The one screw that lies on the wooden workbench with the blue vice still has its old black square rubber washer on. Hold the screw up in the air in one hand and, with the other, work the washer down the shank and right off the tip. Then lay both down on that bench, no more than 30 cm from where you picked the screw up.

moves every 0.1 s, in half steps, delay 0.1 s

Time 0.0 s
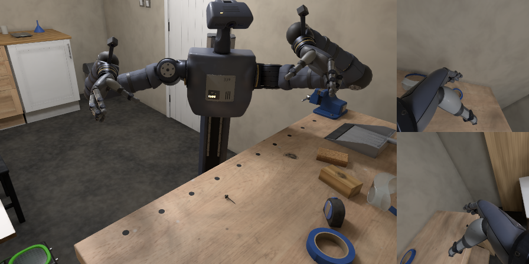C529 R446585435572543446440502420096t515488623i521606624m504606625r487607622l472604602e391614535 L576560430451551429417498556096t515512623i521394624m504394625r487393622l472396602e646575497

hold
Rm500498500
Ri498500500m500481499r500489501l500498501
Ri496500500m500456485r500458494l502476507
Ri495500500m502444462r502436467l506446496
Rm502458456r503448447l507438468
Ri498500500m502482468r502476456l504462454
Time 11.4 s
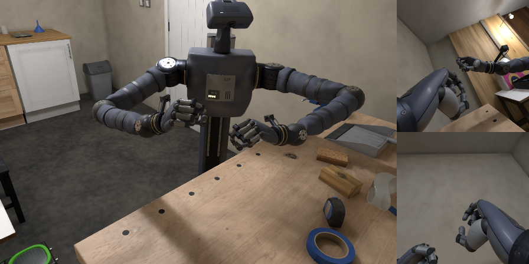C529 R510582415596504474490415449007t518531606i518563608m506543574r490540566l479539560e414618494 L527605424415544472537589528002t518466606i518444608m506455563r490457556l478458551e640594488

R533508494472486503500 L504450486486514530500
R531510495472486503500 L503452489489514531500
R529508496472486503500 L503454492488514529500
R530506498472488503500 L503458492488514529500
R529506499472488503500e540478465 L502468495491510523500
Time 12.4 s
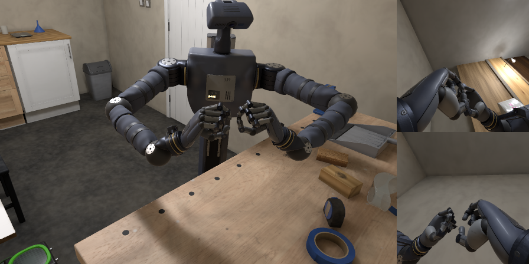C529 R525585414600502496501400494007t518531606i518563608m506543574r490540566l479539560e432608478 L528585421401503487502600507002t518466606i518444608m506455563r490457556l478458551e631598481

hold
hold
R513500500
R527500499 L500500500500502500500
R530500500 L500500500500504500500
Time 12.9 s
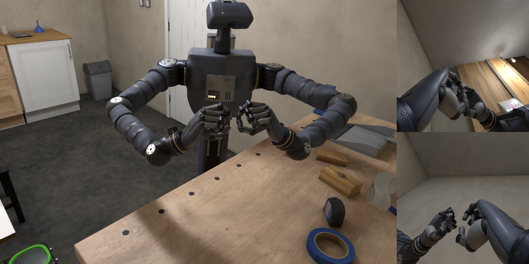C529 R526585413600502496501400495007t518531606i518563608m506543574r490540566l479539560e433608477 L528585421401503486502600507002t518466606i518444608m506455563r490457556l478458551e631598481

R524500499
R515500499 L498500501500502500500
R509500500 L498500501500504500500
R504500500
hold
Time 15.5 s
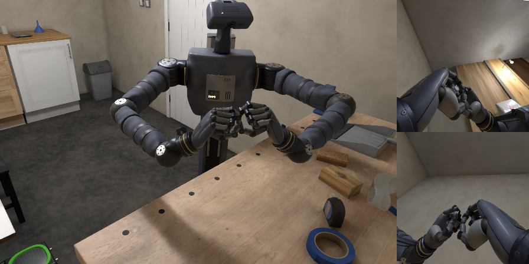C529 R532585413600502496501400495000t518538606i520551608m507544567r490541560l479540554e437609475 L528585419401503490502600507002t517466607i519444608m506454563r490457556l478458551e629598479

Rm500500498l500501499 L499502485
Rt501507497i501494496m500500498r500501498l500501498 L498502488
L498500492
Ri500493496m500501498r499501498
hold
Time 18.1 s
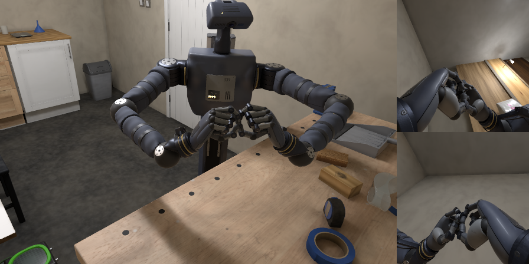C529 R531585412600501496501400493000t518537607i522552608m507545563r490543556l478541551e437609475 L528585416401503490502600507002t518466606i520444608m506454563r490457556l478458551e627598478

Ri499511500m500499506r500498503
Rt499497500i496510500m500498507r500497505l501498505
Ri496504500m500499507r500499506l501499504
Ri497500500m500500506r500499505
R497500504r500500504l500500502
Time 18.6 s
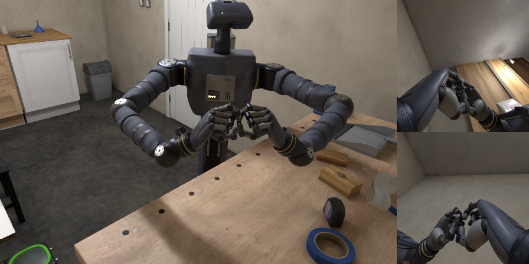C529 R531585412600501496501400493007t518531607i519564608m507543571r490540562l478539556e437609475 L528585416401503490502600507002t518466606i520444608m506454563r490457556l478458551e627598478

R490500507498500501500
R483502511r500500502l500500502
R482502514498498501500
R486502521l501500502
R493502529
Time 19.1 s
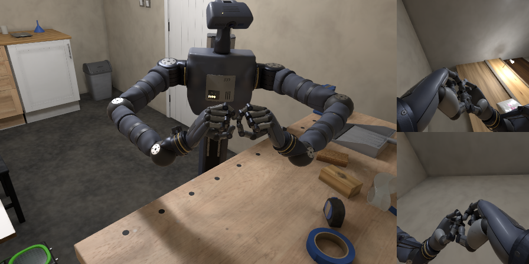C529 R528585415600502496502400495007t518531607i518563608m507544574r490540566l478539558e434609477 L528585416401503490502600507002t518466606i520444608m506454563r490457556l478458551e627598478

R501504531
R509502527
R518502518
R523502509
R522502502
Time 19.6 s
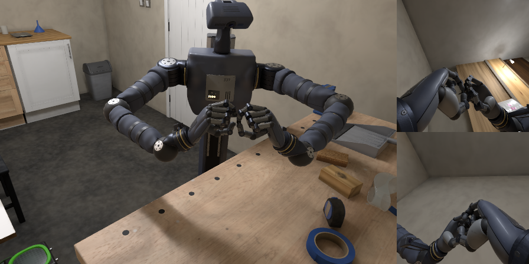C529 R530586421600502496502400495007t518531607i518563608m507544574r490540566l479539559e430610479 L528585416401503490502600507002t518466606i520444608m506454563r490457556l478458551e627598478

R515500499
R509500500
hold
hold
hold
R498500496t500502500i500497500
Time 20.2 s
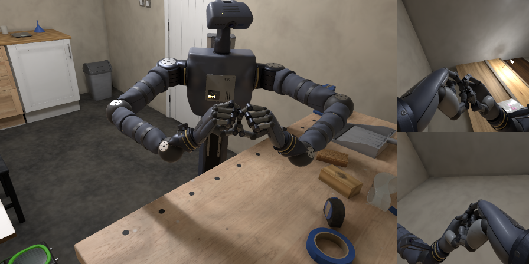C529 R533586421600502497502400495007t518531607i518563608m507544574r490540566l479539559e432611478 L528585416401503490502600507002t518466606i520444608m506454563r490457556l478458551e627598478

R496498493t500505500i500495500
R499498494i500495500
Ri501494500
R500500500i501494500
Rt500501500i501494500
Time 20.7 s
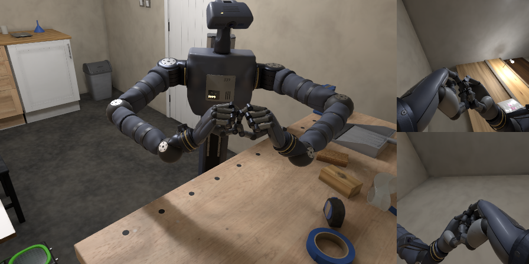C529 R533586420600502497502400495000t518536607i519556609m507544574r490540566l479539559e433611478 L528586416401503490502600507002t518466606i520444608m506454563r490457556l478458551e627598478

Rt500502500i500496499 Lt502493497
R500500500t500503500i500500499
Rt500501500
Rt500501498i501496498r500500499
Rt500503497i501493497m500500497r500500497l500500498
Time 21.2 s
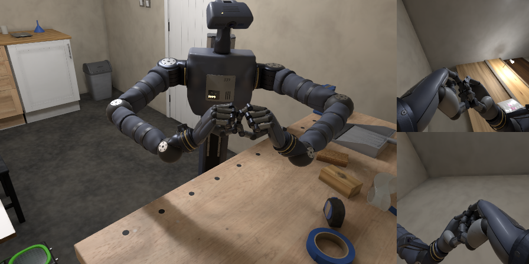C529 R533586420600502497502400495000t518538607i519554608m507544574r490540566l479539559e433611478 L528586416401503490502600507002t518466607i520444608m506454563r490457556l478458551e627598478

Rt500506496i501491496
R498496501i501493496m500500497r500500497l501500497
R497494499t501506497m500500497r500500497
Rm500500497l501501498
Rm500500497r500500497l500500498
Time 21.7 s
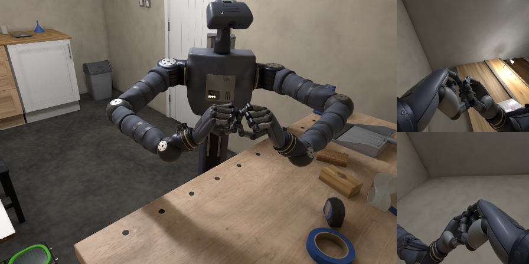C529 R533586420600502496502400495000t518538605i520551608m507544569r490540562l479539556e433610478 L528585416401503490502600507002t519466607i520444608m506454563r490457556l478458551e627598478

Rm500500497l500500498
Rm500500497r500501497l500500498
hold
Rm500500497r500501498l500501498 L501500497
L500500496
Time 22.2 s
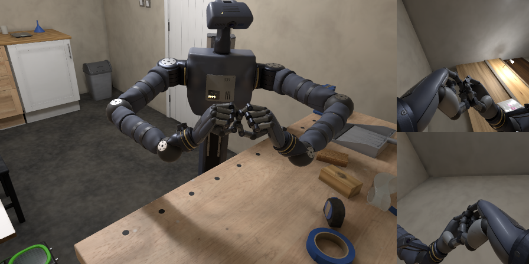C529 R533585420600502496502400495000t518538605i520551608m507544565r490541558l479540553e433610478 L528585416401503490502600507002t519466607i520444608m506454563r490457556l478458551e627598478

Rm500501498r500501498 L500500491
L500500487
Rl500501499 L499502485
Rr499501499 L498502483
L499502480
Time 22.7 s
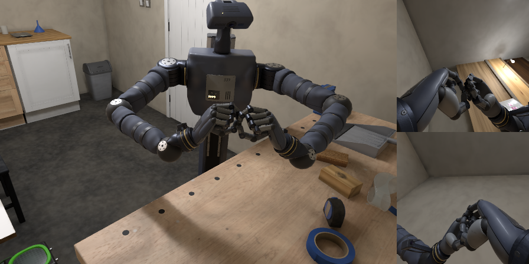C529 R533585420600502497502400495000t518538605i520551608m507545563r490542556l478541551e433610478 L528586412401503490502600507002t519466607i520444608m506454563r490457556l478458551e625598476

L499500480
L500500482
L501500484
L499500489
hold
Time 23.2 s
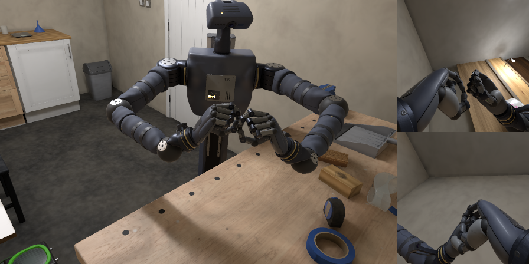C529 R533585420600502497502400495000t518538605i520551608m507545563r490542556l478542551e433610478 L528586407401503490502600507002t519466607i520444608m506454563r490457556l478458551e620598474

hold
hold
R496500502503504505500 L505500502497496495500
R489502501506510511500 L511502503494492485500
R483508502509514518500 L516508510491490478500
R481514503511516521500 L518514513488488473500
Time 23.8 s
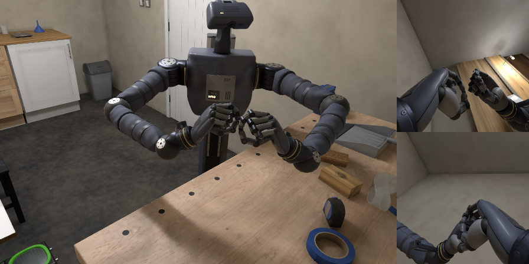C529 R532586419600506493505400492000t518538605i520551608m507545563r490542556l478542551e430609479 L529587407401508487507600506002t519466607i520444608m506454563r490457556l478458551e622597475

R480524501512516523500 L518524513489488470500
R480534497513516525500 L516530514488488468500
R481542494513516525500 L517538516488488468500e534470525
R483546493513516525500e470476520 L516544518488488468500
R483550493513516525500e474472518 L515548519489488470500
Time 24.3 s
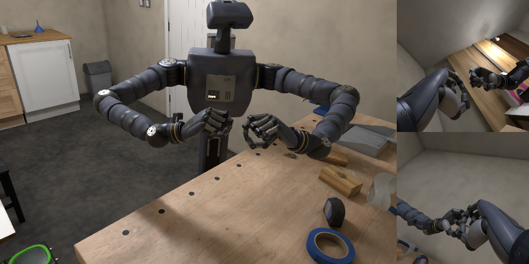C529 R526594419594528480524405479000t518538605i520551608m507545563r490542556l478542551e419604486 L534595410409532474534594497002t519466607i520444608m506454563r490457556l478458551e632590481

R483554493513516525500e479478516 L515550519489488470500
R484558490512516523500e482484514 L514554518488488468500
R485560490513516525500 L514556518490490467500
R485558488513516525500 L514556518490490467500
R485558488513516525500 L514554518488490468500
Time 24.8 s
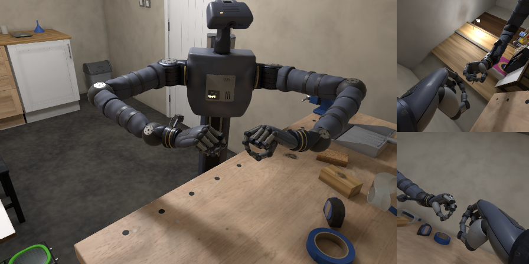C529 R521611416581552472540416462000t518538605i520551608m507545563r490542556l478542551e414599489 L538610415425553459560579493002t519466607i520444608m506454563r490457556l478458551e639586488

R485560488513514525500 L514556518489490470500
R486556487513514525500 L511554517490490469500
R487554484512516527500 L510554515490490467500
R488554486512514527500 L512550514490490467500
R490550485513514525500 L512548514490490467500
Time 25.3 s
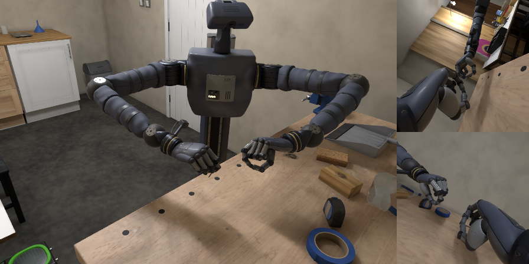C529 R517627412562572469551433446000t518538605i520551608m507545563r490542556l478542551e414594489 L543626419448567446582557492002t519466607i520444608m506454563r490457556l478458551e643583492

R490548485513514525500 L511546512490490467500
R491544487514514527500 L508546511490490467500
R490540485512514527500e532466479 L507544510488492468500
R493538486511514526500e534466480 L509540509488492468500
R493538488511514526500e541462479 L508538507490490467500
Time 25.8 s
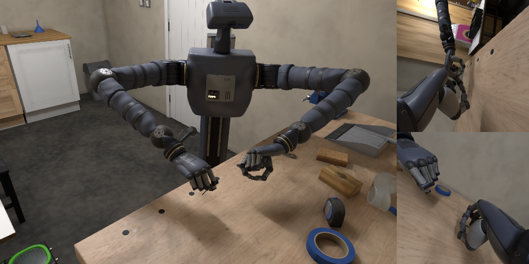C529 R513641408539588473557454432000t518538605i520551608m507545563r490542556l478542551e421585484 L547639421475572435596529495002t519466607i520444608m506454563r490457556l478458551e641578491

R495532487512514527500e547458478 L505536506490492467500
R496532488511512526500e550462478 L505536504489492470500
R496530493507508517500e533484485 L505536504492494480500
R497528495e513510491 L506536503496496488500
R498524496501502502500e502520495 L504530503
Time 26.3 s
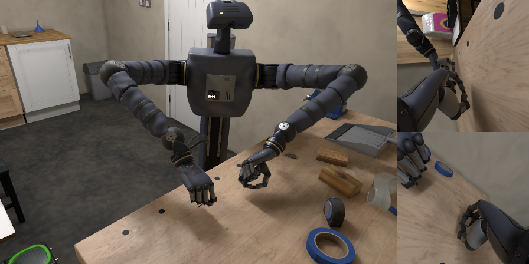C529 R510651405516596479557473422000t518538605i520551608m507545563r490542556l478542551e432576479 L549649422499569427600502501002t519466607i520444608m506454563r490457556l478458551e635574487

R499520498 L501524502501500497500
R498514501t502506498r500501500 L502514499
R500506500 L500508500
R500504500 L500504500
hold
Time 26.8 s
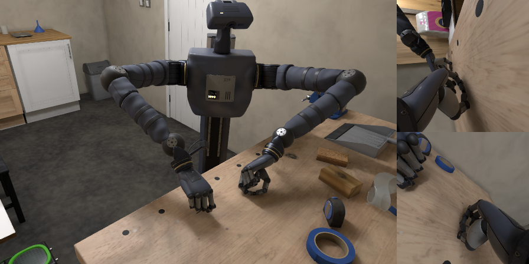C529 R510656405515597479556474422000t518538606i520551608m507545563r490543556l478542551e432580478 L550654423502568427600500502002t519466607i520444608m506454563r490457556l478458551e635578485

hold
R500500500t501504498i500495498 Lt501495497i500506496
Rt500501499i500499499 Lt500498499i500502499
Rt500499500i500501500 Lt500501500i500499500
Rt500497500i500503500 Lt500503500i500498500
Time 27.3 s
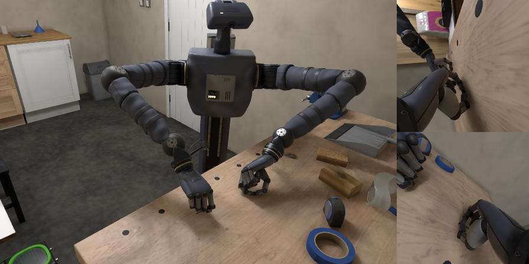C529 R510656405515597479556474422000t518539606i520550608m507545563r490543556l478542551e432580478 L550655423502568427600500502002t519466606i520444608m506454563r490457556l478458551e635578485

Rt500496500i500504500 Lt500504500i500497500
Rt500495500i500505500 Lt500505500i500496500
Rt499489500i499511500m500499505r500498503l500498504 Lt499506502i499491500m500501505r500502504l501502503
Rt499489500i498510500m500499506r500497504l500499503 Lt499503500i499491500m500502507l500501503
Rt499488501m500500506r500498506l501498506 Lm500502507r500502507l500501504
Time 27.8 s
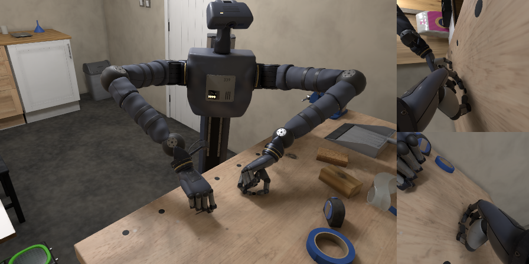C529 R510655405515597479556474422002t518534605i520557607m507545564r490543557l478541552e432580478 L550655423502568427600500502010t519472607i520439608m506455564r490457556l478458551e635578485

Rt499490502m500500506 Lt499500499i498500500m500501506r500500504l500501502
Rm500500505l500500503 Lt500497500m500500505r500500503l501502504
Rt500495502r500500502l500500502 Lt500497500r500500502
Rm499500502r500500502 Li500501500r500500502l501501503
Rt500498501 Lr500500502
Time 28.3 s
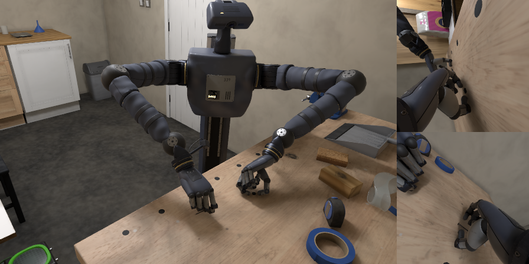C529 R510655405515597479556474422016t517523606i518565607m507544573r490540563l478539558e432579478 L550655423502568427600500502011t518471607i517435608m506457574r490459564l478461558e635578485

Rr500500502l501500501 Lr500500502l500500502
Rt500499500
Rt500499500 Lr500501501
Rt501500500
Rt500501500
hold
Rt500501500 L500500500
hold
Rt500501500
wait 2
Rt500501500
Le503510501
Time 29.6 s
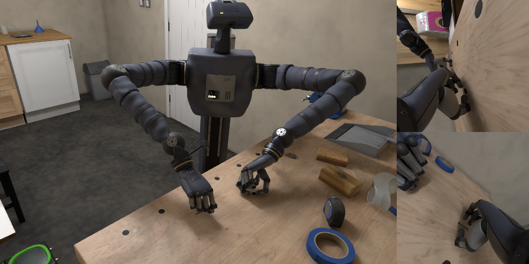C529 R510655405515597479556474421013t517526606i518565607m506544574r490540566l479539559e432579478 L550654423502568427600500502010t518470606i517435608m506457574r490460566l478461560e635578485

Le512522505
Le518532509
Le515536508
Le519538510
Le514542509
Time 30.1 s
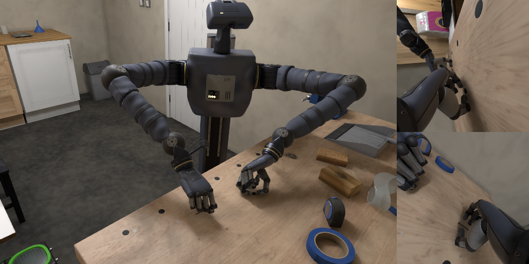C529 R510655405515597479556474421013t517527606i518565607m506544574r490540566l479539559e432579478 L550655423502568427600500502010t518470606i517435608m506457574r490460566l478461560e638584487

Rt501501500 Le515542510
Le515544510
Le511548512
Le508548511
Le509546513
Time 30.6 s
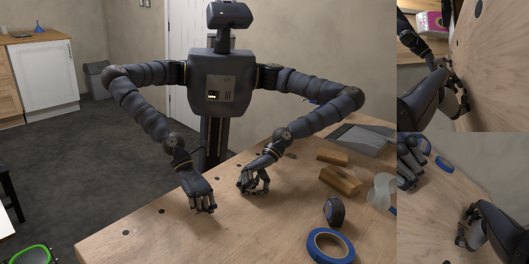C529 R510655405515597479556474421012t517527606i518565607m506544574r490540566l479539559e432579478 L550655423502569427600500502010t518470606i517435608m506457574r490460566l478461560e642596490

Le507550514
Rt500499500 Le506552515
Le500552513
Le499556516
Le497554515
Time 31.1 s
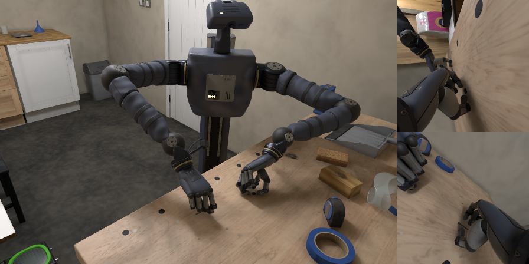C529 R510655405515597479556474422012t517527606i518565607m506544574r490540566l479539559e432579478 L550655423502569427600500502010t518470606i518435608m506457574r490460566l478461560e643609493

R500500500 L500496500e498540513
R498490501 L500484500e498516505
R496470502496500500500 L503466501503502501500e504486500
R492442506487502500500t500501500 L508442503508502503500
R484424513478502500500t500503500 L515422508514504504500
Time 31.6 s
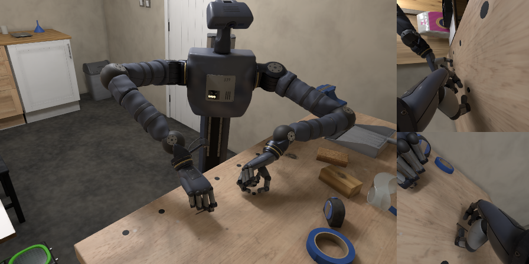C529 R510652405515596478556474422012t517527606i518565607m506544574r490540566l479539559e431578478 L551651423501569428600500501010t518470606i518435608m506457574r490460566l478461560e643616496

R476416519471504501500 L523412513519506506500
R474420520471506501500 L524418512519506506500
R482438516478504500500 L521434509516504505500
R489460508487502500500 L514456506513502502500
L508482503505502502500
